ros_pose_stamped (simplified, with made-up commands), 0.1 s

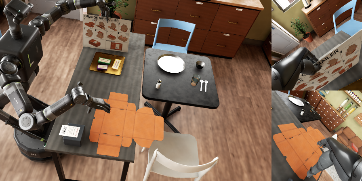R 563 -266 228, 2 4 -100, 92 40 4, 96, tips 15 -12 123, 21 106 124, 4 106 125, -13 107 122, -28 104 102. L 438 668 277, 14 -14 -98, -6 -99 13, 0, tips 16 -38 124, 21 -51 126, 4 -50 125, -13 -47 122, -28 -50 108. Base. Camera 738 -1106 1385, 2 67 -74, 99 11 13
right_pose: {position: {x: 0.5633, y: -0.2655, z: 0.2279}, orientation: {x: -0.548, y: -0.836, z: -0.024, w: 0.004}}
right_gripper: {position: 0.0960}
right_thumb: {thumb_x: 0.0149, thumb_y: -0.0121, thumb_z: 0.1231}
right_index: {index_x: 0.0211, index_y: 0.1057, index_z: 0.1242}
right_middle: {middle_x: 0.0040, middle_y: 0.1063, middle_z: 0.1253}
right_ring: {ring_x: -0.0125, ring_y: 0.1067, ring_z: 0.1216}
right_little: {little_x: -0.0281, little_y: 0.1044, little_z: 0.1022}
left_pose: {position: {x: 0.4384, y: 0.6684, z: 0.2768}, orientation: {x: 0.995, y: -0.025, z: 0.070, w: 0.067}}
left_gripper: {position: 0.0000}
left_thumb: {thumb_x: 0.0155, thumb_y: -0.0376, thumb_z: 0.1244}
left_index: {index_x: 0.0207, index_y: -0.0506, index_z: 0.1257}
left_middle: {middle_x: 0.0041, middle_y: -0.0495, middle_z: 0.1254}
left_ring: {ring_x: -0.0126, ring_y: -0.0475, ring_z: 0.1217}
left_little: {little_x: -0.0276, little_y: -0.0504, little_z: 0.1084}
base: {forward: 0.0000, left: 0.0000, turn_left: 0.000}

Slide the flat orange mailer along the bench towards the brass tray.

right_pose: {position: {x: 0.5972, y: -0.2348, z: 0.1892}, orientation: {x: -0.537, y: -0.844, z: -0.008, w: 0.001}}
left_pose: {position: {x: 0.4374, y: 0.6860, z: 0.2674}, orientation: {x: 0.994, y: -0.023, z: 0.067, w: 0.086}}
left_thumb: {thumb_x: 0.0159, thumb_y: -0.0595, thumb_z: 0.1155}
left_index: {index_x: 0.0202, index_y: -0.0380, index_z: 0.1201}
left_middle: {middle_x: 0.0044, middle_y: -0.0464, middle_z: 0.1239}
left_ring: {ring_x: -0.0119, ring_y: -0.0447, ring_z: 0.1203}
base: {forward: -0.0002, left: -0.0003, turn_left: 0.000}
